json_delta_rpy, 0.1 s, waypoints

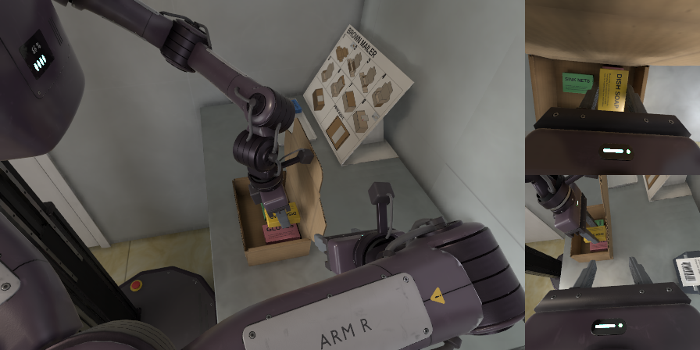R 532 -192 990, -5 71 -70, 100 1 -6, 60. L 467 -44 892, 26 0 -97, 1 -100 0, 47. Base. Camera 353 -466 1456, 12 70 -71, 98 -19 -2

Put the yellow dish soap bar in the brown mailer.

{"right": {"position": {"x": 0.1, "y": -0.2, "z": -0.1}, "rotation": {"roll": 0.2, "pitch": 0.2, "yaw": -0.3}}, "left": {"position": {"x": -0.5, "y": -0.3, "z": -36.6}, "rotation": {"roll": 0.0, "pitch": -0.1, "yaw": 0.0}, "grip": 0.34}, "base": {"forward": -0.1, "left": 0.1, "turn_left": 0.0}}
